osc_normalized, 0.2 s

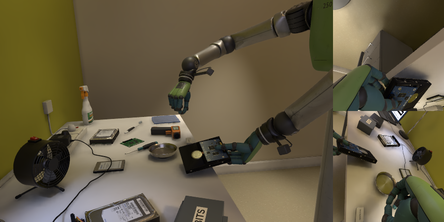R 573 -262 129, -1 -1 -100, 75 66 -1, 0, tips 17 37 106, 19 52 108, 7 44 68, -10 41 61, -21 40 55. L 531 -24 54, 86 -50 -3, 16 22 96, 12, tips 15 -28 127, 22 -57 124, 2 -54 121, -10 -50 120, -28 -59 109. Camera 878 607 373, -25 -94 -24, -96 27 -4

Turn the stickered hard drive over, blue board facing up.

[0.000, 0.000, 0.000, 0.000, 0.000, 0.000, 1.00, 0.000, 0.000, 0.000, 0.000, 0.000, 0.000, 0.000, 0.000, 0.000, 0.000, 0.000, 0.000, 0.000, 0.000, 0.000, -0.003, -0.004, -0.052, 0.259, -0.130, -0.041, 0.99, -0.006, 0.003, -0.006, -0.003, 0.008, -0.005, 0.000, 0.000, 0.000, -0.003, -0.010, -0.001, 0.000, 0.000, 0.000]
